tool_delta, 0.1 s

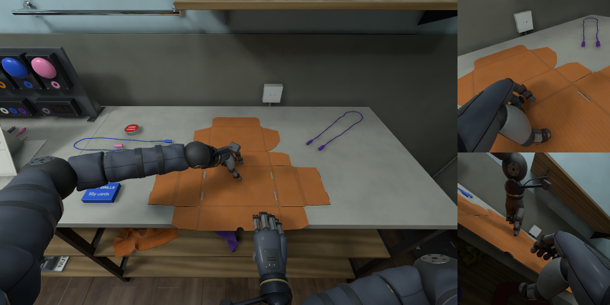R 81 554 240, 0 72 69, 0 -69 72, 59, tips 15 10 124, 22 84 125, 4 84 125, -12 85 122, -27 87 109. L 37 547 462, 47 88 -7, -18 1 -98, 38, tips 20 -11 125, 17 -84 127, 6 -44 65, -10 -41 58, -21 -40 52. Base. Head 10 45. Camera 564, 0 71 71, 100 0 0

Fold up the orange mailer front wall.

R500501502500500500499t500500500i499500500r500500500 L493502509499498499515t495511499i499492499m500501504r500500503l500500503 B500500500
